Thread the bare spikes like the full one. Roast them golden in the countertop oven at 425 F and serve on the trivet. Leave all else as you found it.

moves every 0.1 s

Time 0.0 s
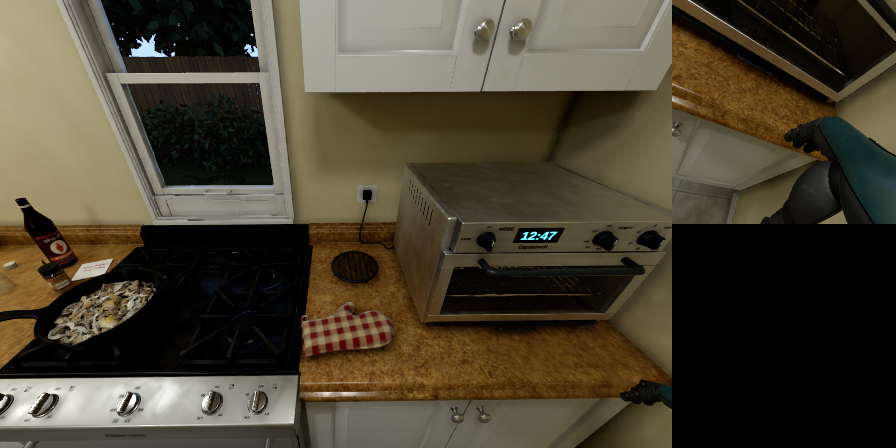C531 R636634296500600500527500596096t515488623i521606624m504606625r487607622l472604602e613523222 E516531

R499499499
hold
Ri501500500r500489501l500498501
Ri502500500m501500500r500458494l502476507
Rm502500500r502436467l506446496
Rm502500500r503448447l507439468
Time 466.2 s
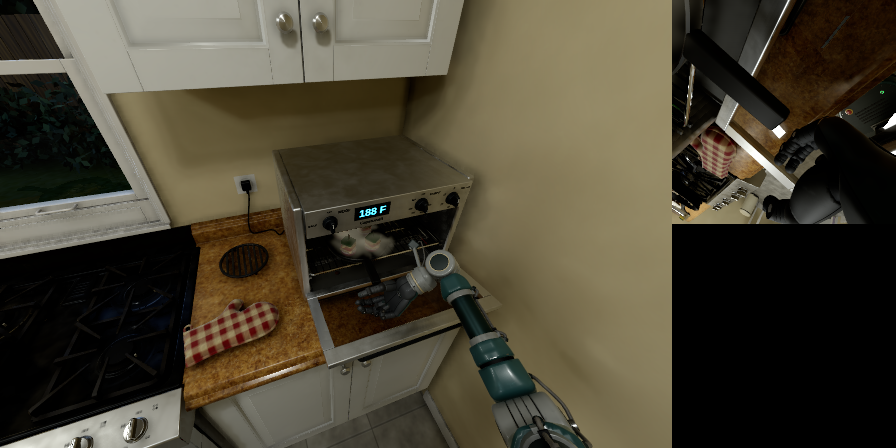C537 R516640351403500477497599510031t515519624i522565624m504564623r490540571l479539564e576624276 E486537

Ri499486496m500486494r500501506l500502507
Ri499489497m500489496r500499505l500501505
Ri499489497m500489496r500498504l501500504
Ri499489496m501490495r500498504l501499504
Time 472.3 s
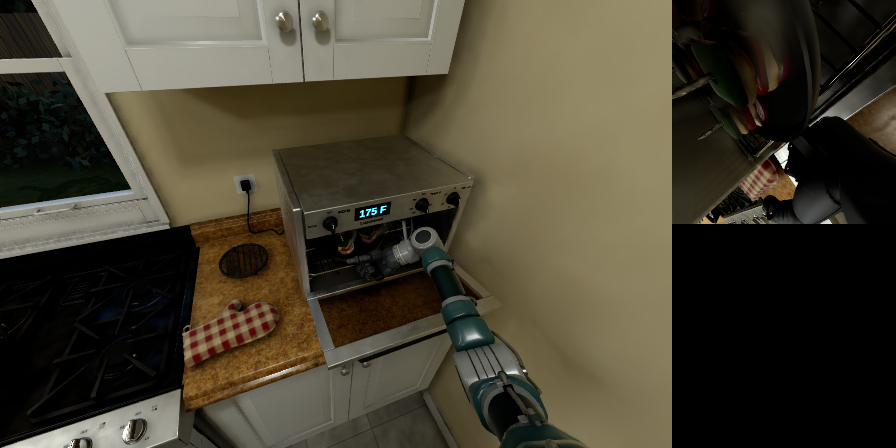C537 R510634376403498478489593536004t515519624i520537572m505539565r491534562l482529561e564618293 E486537

R500495499505500501500r498503497
R500494499504500503500
R500493500504500504500
R500492499504500504500
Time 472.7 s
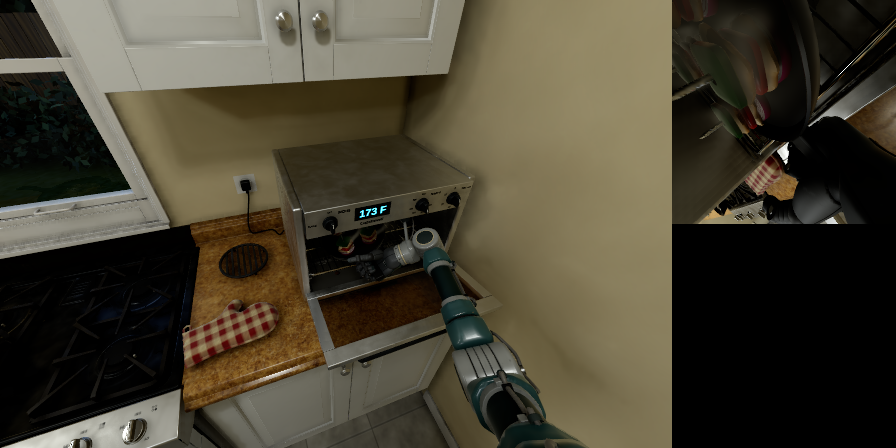C537 R510633376403492478485593534005t515519624i520537572m505540565r490534562l482529562e563617293 E486537

R500492499504500504500
R500492499504500504500
R500493499504500505500
R500492499504500505500
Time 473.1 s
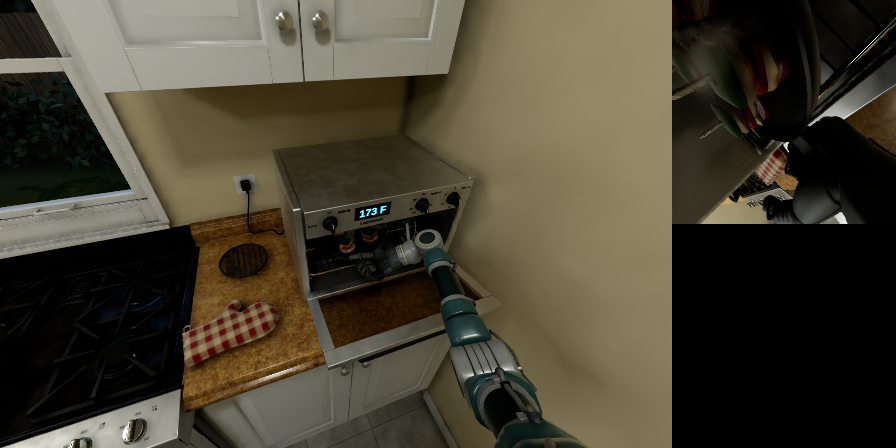C537 R511631377404483479477593530005t515519624i520537572m505540565r490534562l482529562e562617294 E486537

R500493499504500504500
R500492498506500504500
R500492498507500504500
R500492498507500504500
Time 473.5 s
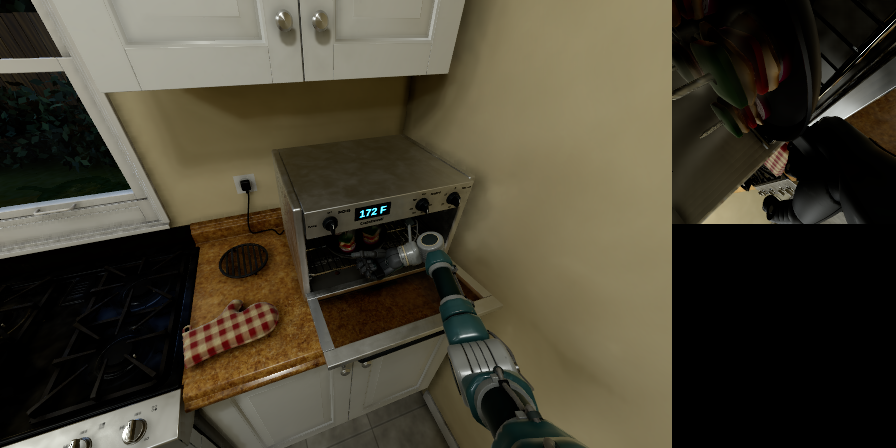C537 R511629377405475479470591528005t515519624i520537572m505540565r490534562l482530562e561617295 E486537

R500493499506500504500
R500492499506500504500
R500492498505500504500
R500492494505500504500
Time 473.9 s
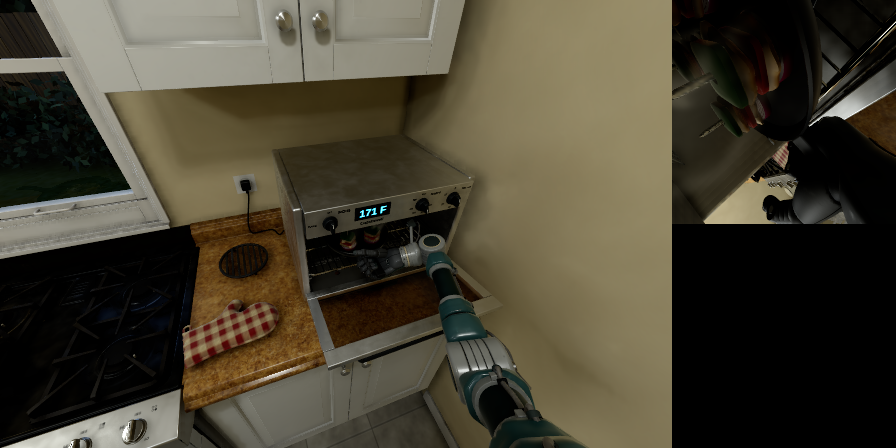C537 R512628378407468480463589526005t515519624i520537572m505540565r490534563l481530562e560617295 E486537

R503493484
R507494474
R510494466
R511494464
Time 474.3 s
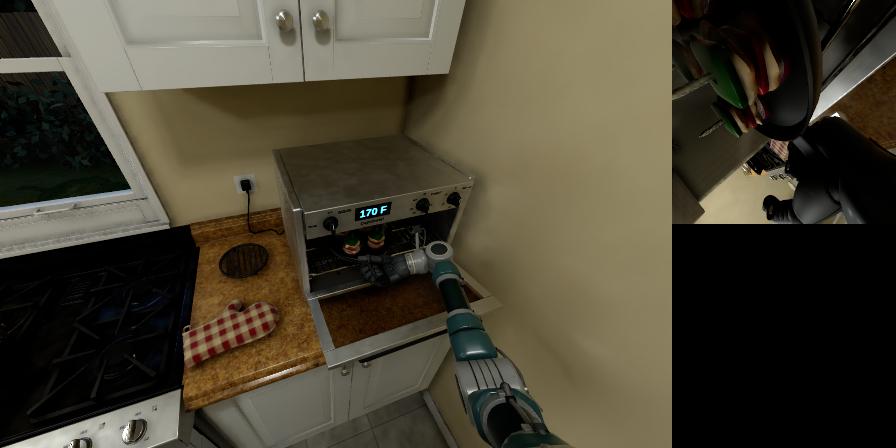C537 R515627369408465481461589525005t515519624i520537572m505540565r490534563l482530562e564622287 E486537

R510493461507501500500
R510493458507502500500
R510494455
R510493453507502499500
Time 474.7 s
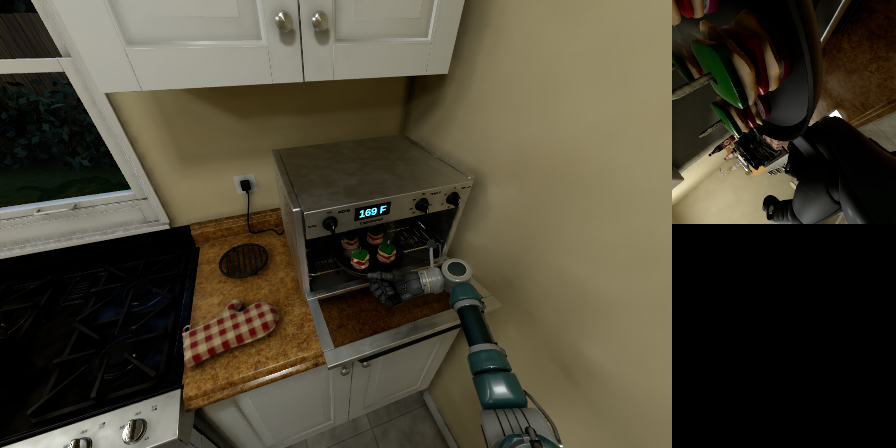C537 R520626354408465483461589526005t515519624i520537572m505540565r490534563l481530562e570630270 E486537

R504493452507503499500
R496493452508503499500
R484494454508504499500
R475494457507505499500
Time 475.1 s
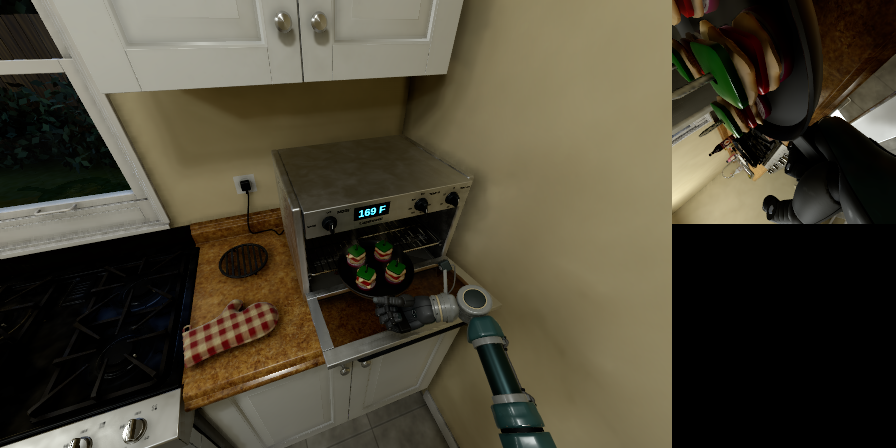C537 R519626336407465488463588528005t515519624i520537572m505540565r490534563l481530562e573634250 E486537

R469494461507505499500
R466494464507505499500
R465494465508505499500
R465494465507505498500
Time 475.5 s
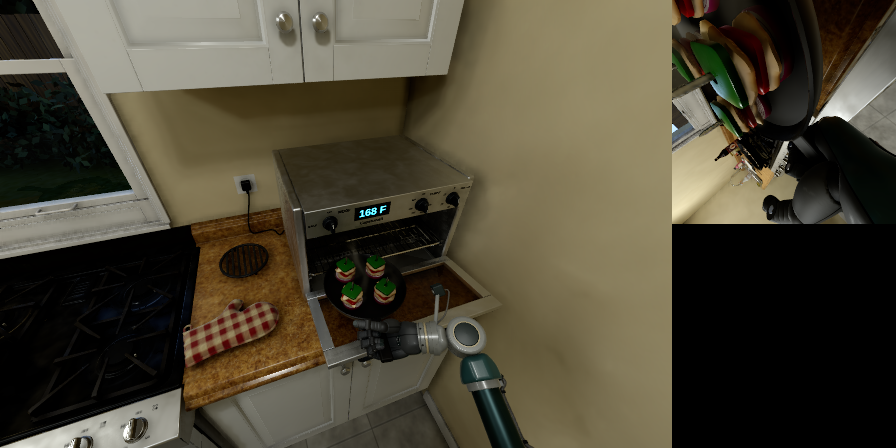C537 R507625322407464496465588531005t515519624i520537572m505540565r490534563l481530562e568638233 E486537

R470494470507505498500
R476495476507504498500
R486495486
hold
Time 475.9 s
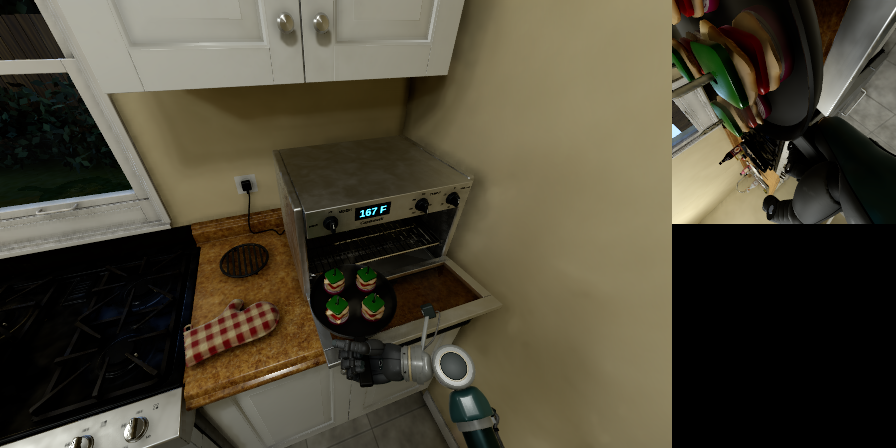C537 R497625313407464501466588534005t515519624i520537572m505540565r490534563l481530562e563638222 E486537

hold
hold
B500501500
B498509501
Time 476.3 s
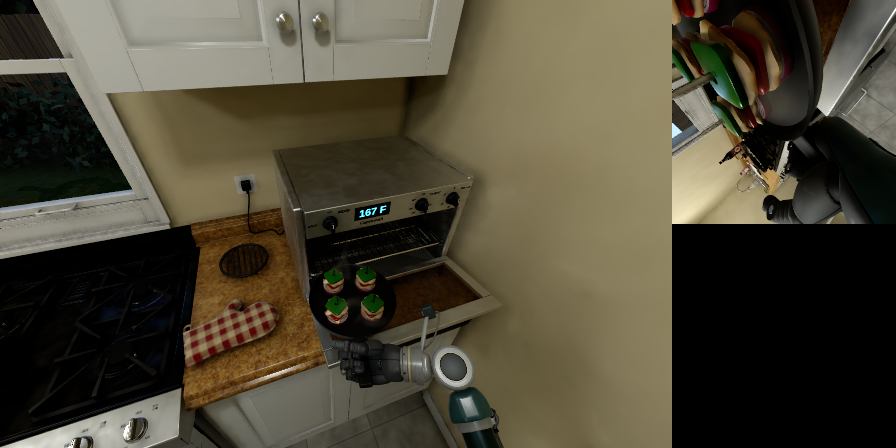C537 R497625313407464501466588534005t515519624i520537572m505540565r490534563l481530562e563638222 E486537

R498497498506500496500 B494523502
B491539503
B488551504
B487556504
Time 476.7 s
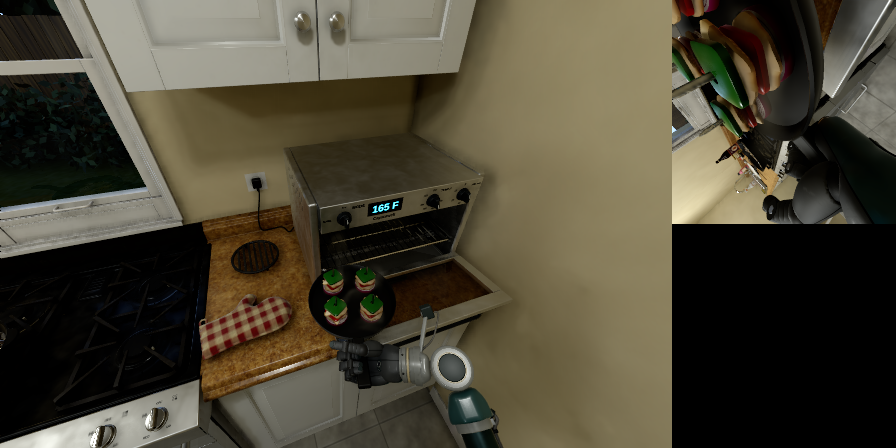C537 R496625312406465501467588533005t515519624i520537572m505540565r490534563l481530562e561638221 E486537

R497496498 B488553504
B491543503
B494528502
B498512501
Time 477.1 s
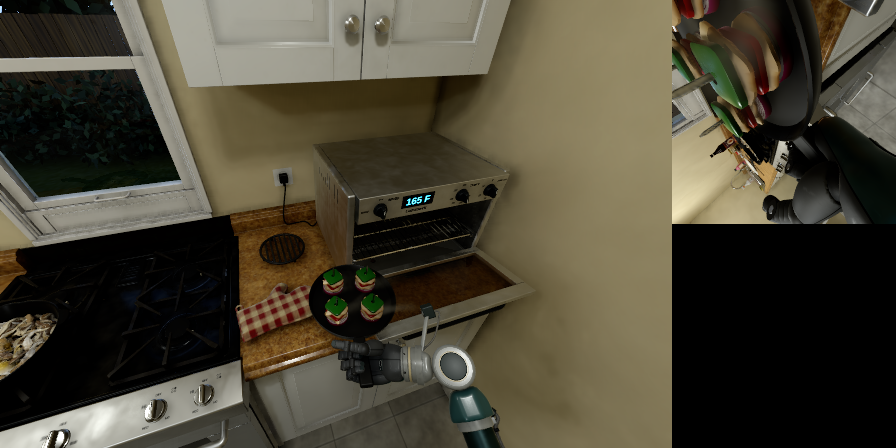C537 R498625313406465501467588533005t515519624i520537572m505540565r490534563l481530562e566638223 E486537

B503507501
B509515502
B514530504
B519544505
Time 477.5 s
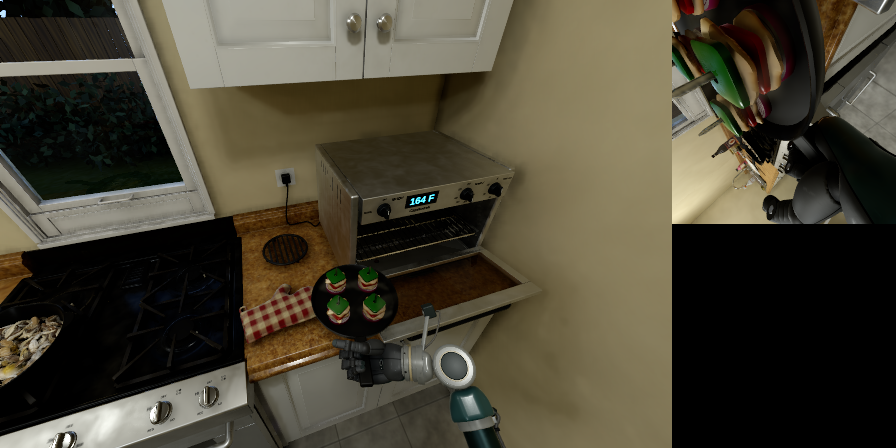C537 R497625313407464501467588533005t515519624i520537571m505540565r490534563l481530562e560638222 E486537

B522554507
B524560507
B525561508
B526560507
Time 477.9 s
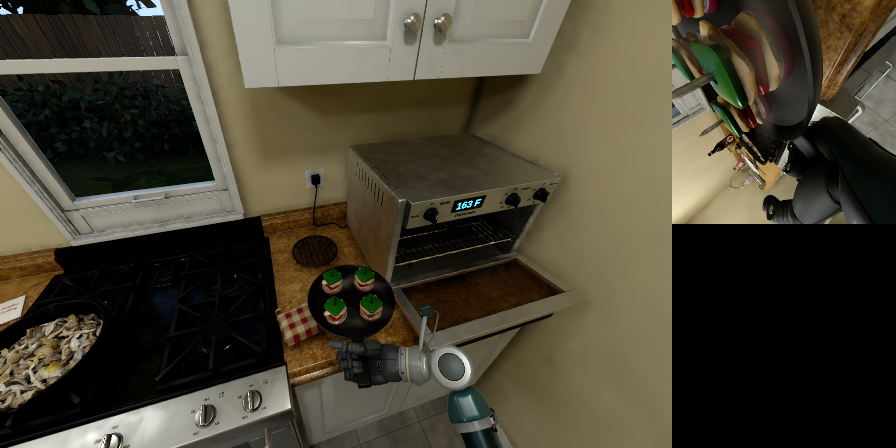C537 R497625313406465501467588533005t515519624i520537572m505540565r490534563l481530562e563638222 E486537

B524556507
B521550506
B517541505
R500496497507500497500 B513530503
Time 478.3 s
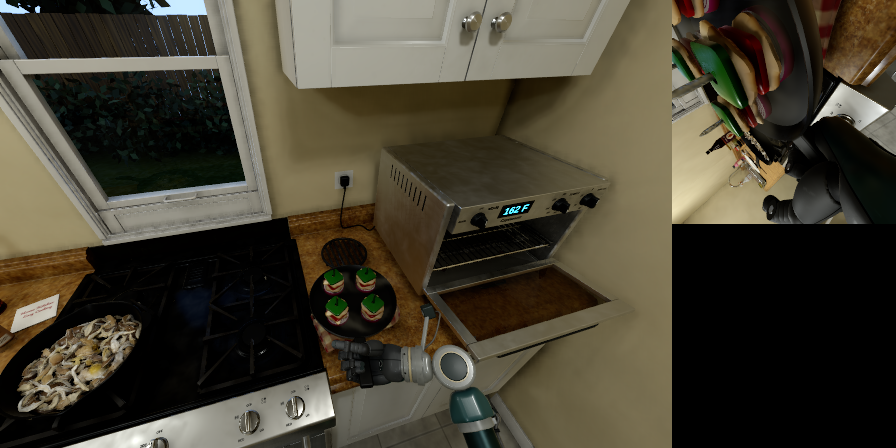C537 R498625312406465501467588533005t515519624i520537572m505540565r490534563l481530562e562638222 E486537

B508518502
hold
hold
hold
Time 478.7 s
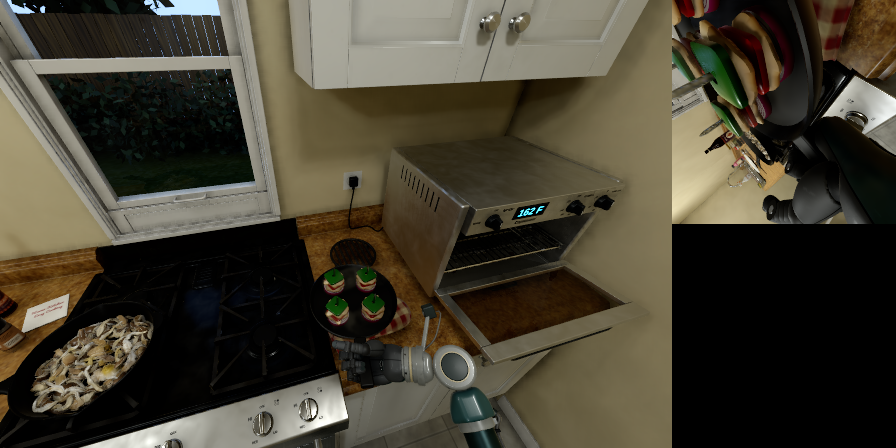C537 R498625312406465500467588533005t515519624i520537572m505540565r490534563l481530562e565638221 E486537

hold
hold
hold
hold
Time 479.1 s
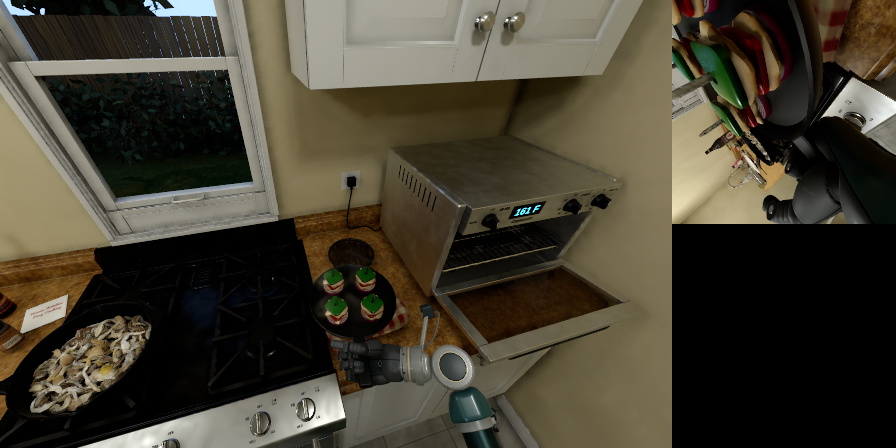C537 R497625313406465501467588533005t515519624i520537572m505540565r490534563l481530562e563638222 E486537

hold
hold
hold
R500499512506503497500
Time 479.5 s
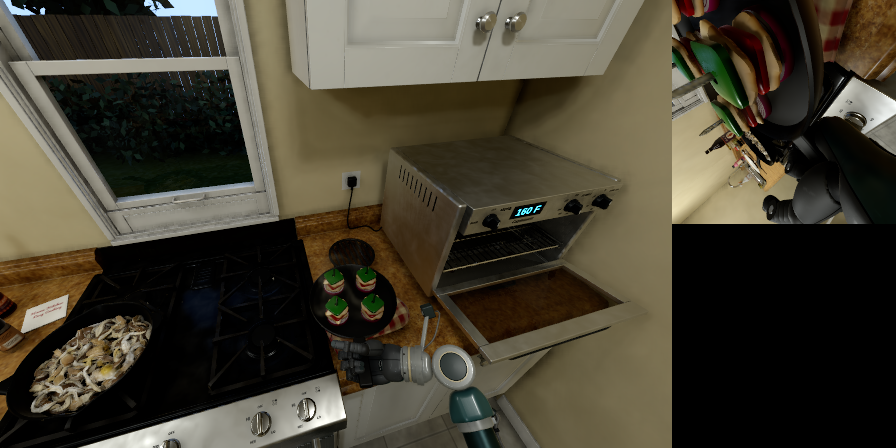C537 R497625313406465500467588533005t515519624i520537572m505540565r490534563l481530562e563638222 E486537

R502501527506506497500
R504503540507508498500
R505503544507509498500
R504504545506509498500
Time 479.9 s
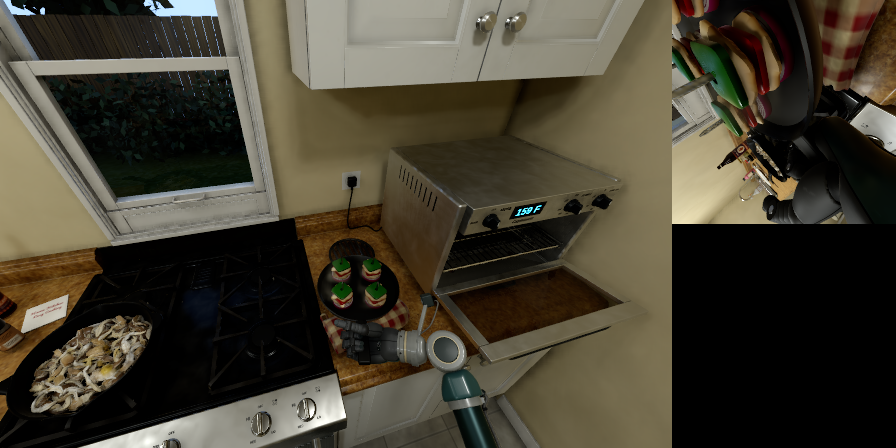C537 R499627325407464508469588536005t515519624i520537572m505540565r490534563l481530562e561640231 E486537

R504503544506509497500
R502504544506510497500
R501504544506510497500
R498505544506510497500
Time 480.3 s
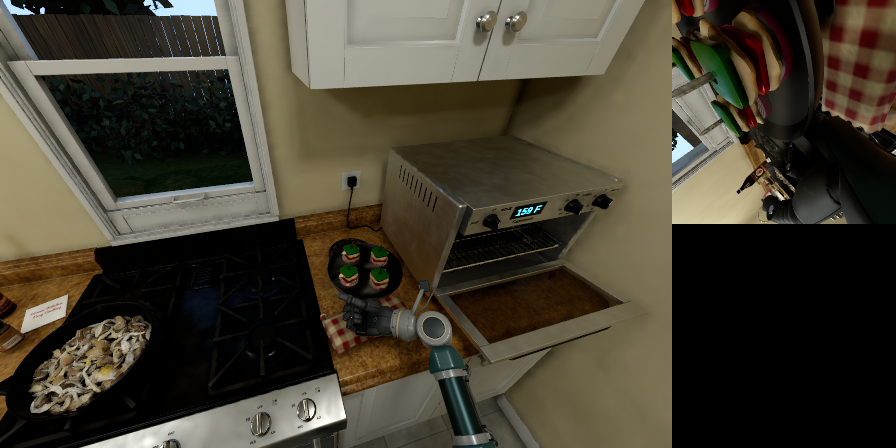C537 R502630346410463521474588540005t515519624i520537572m505540565r490534563l481530562e556641242 E486537

R496504544506510496500e493499532
R493505544506510496500e497496532
R491505544506510496500
R487506543505510496500
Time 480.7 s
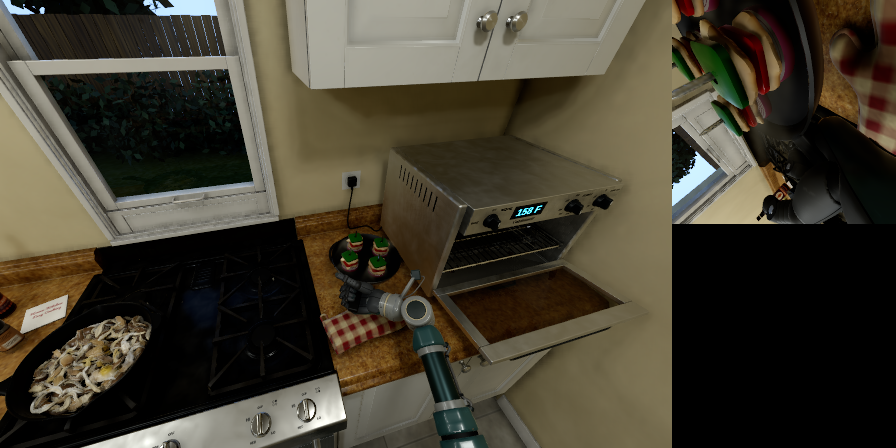C537 R500634366414462533478587544005t515519624i520537572m505540565r490534563l481530562e553641254 E486537

R483506542505510495500e491494533
R481507541505510495500e494492534
R482506541505510495500e496489535
R481506541505510495500e489488535
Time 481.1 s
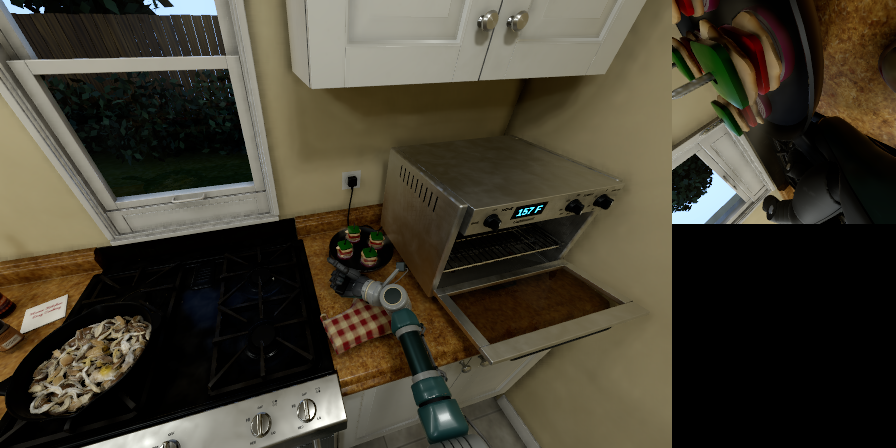C537 R494639384419461544483587547005t515519624i520537572m505540565r490534563l481530562e548638267 E486537

R480506541504510494500e488486537
R479507540504510494500e487483539
R481509538504510494500e485481538
R486516528504507494500e480484530
